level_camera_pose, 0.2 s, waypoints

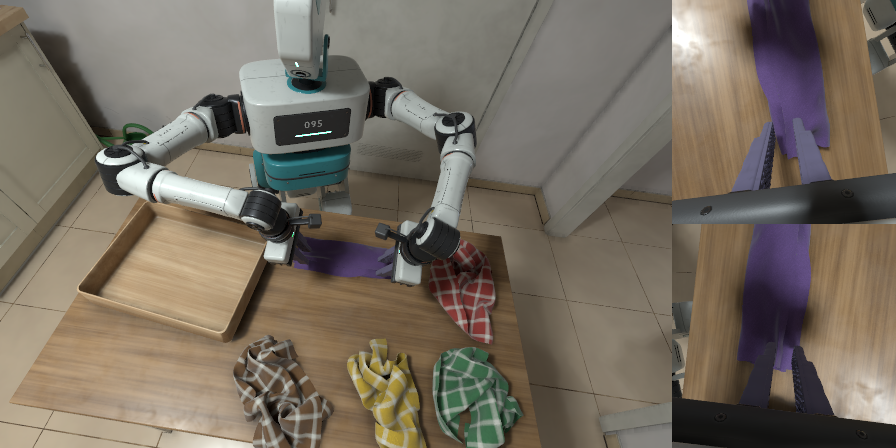R -36 737 446, 28 94 21, -15 26 -95, 21. L 160 736 418, -20 93 30, 16 -27 95, 24. Base. Camera 800, 5 80 59, 100 -6 0
R491684361528594521485526405021 L540684354480593530516473595024 B500500500

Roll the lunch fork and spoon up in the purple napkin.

R492684359533594507485513402026 L534684353471594518517487598028
